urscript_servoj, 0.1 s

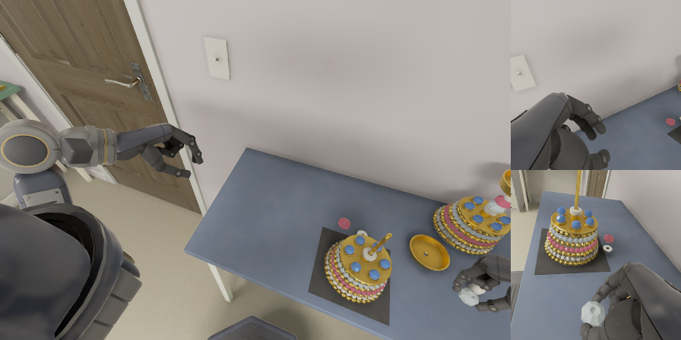R joints 81 78 -101 73 125 -83 -66, 371 -367 80, -35 21 -91, 50 87 0, 17, tips 15 25 124, 15 68 125, 7 45 63, -10 43 56, -22 42 51. L joints 88 37 -34 127 93 -100 9, 342 261 283, 17 -54 -82, -94 17 -30, 19, tips 15 -30 124, 24 -64 125, 6 -64 125, -10 -40 66, -21 -40 59. Torso joints 591. Base. Camera 105 27 628, 60 23 -76, 36 -93 0
servoj([1.4195, 1.3635, -1.7661, 1.2789, 2.1832, -1.4413, -1.1539]) # right
rq_move(210) # right
set_thumb([0.015, 0.025, 0.124]) # right
set_index([0.015, 0.068, 0.125]) # right
set_middle([0.007, 0.045, 0.063]) # right
set_ring([-0.010, 0.043, 0.056]) # right
set_little([-0.022, 0.042, 0.051]) # right
servoj([1.5337, 0.6431, -0.5903, 2.2182, 1.6148, -1.7539, 0.1636]) # left
rq_move(203) # left
set_thumb([0.015, -0.030, 0.124]) # left
set_index([0.024, -0.064, 0.125]) # left
set_middle([0.006, -0.064, 0.125]) # left
set_ring([-0.010, -0.040, 0.066]) # left
set_little([-0.021, -0.040, 0.059]) # left
set_torso([0.591])
set_base([0.000, 0.000, 0.0000])

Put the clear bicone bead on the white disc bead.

servoj([1.4338, 1.4160, -1.7258, 1.4288, 2.2032, -1.4113, -1.0180]) # right
rq_move(250) # right
set_thumb([0.017, 0.042, 0.120]) # right
set_index([0.017, 0.052, 0.121]) # right
set_little([-0.021, 0.042, 0.051]) # right
set_little([-0.021, -0.040, 0.058]) # left
set_base([0.000, 0.000, 0.0001])
